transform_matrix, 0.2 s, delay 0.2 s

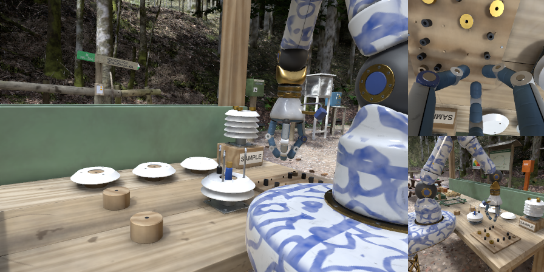R 392 -186 103, 0 0 -100, 38 92 0, 21, tips 0 -19 146, 16 9 146, -16 9 146. Camera -109 438 266, 80 -57 -16, -58 -82 4
matrix: -0.925 0.380 0.001 0.392 0.380 0.925 0.000 -0.186 -0.001 0.001 -1.000 0.103; gripper: 0.021; thumb: 0.000 -0.019 0.146; index: 0.016 0.009 0.146; middle: -0.016 0.009 0.146

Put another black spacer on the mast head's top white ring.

matrix: -0.945 0.326 0.003 0.379 0.326 0.945 0.001 -0.271 -0.002 0.002 -1.000 0.064; thumb: 0.000 -0.018 0.146
